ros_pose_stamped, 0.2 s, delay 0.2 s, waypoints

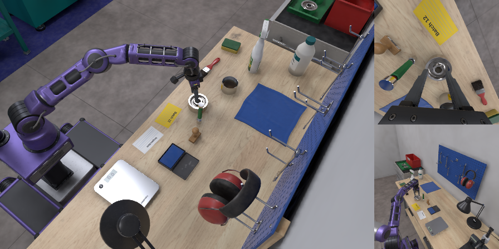R 557 -441 98, 10 -9 -99, 64 77 0, 46. Camera -181 -866 1174, 46 28 -84, 57 -82 3
pose: {position: {x: 0.5574, y: -0.4410, z: 0.0977}, orientation: {x: 0.341, y: 0.938, z: -0.024, w: 0.061}}
gripper: {position: 0.0462}

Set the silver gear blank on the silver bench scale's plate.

pose: {position: {x: 0.5702, y: -0.4436, z: 0.0977}, orientation: {x: 0.329, y: 0.942, z: -0.019, w: 0.060}}
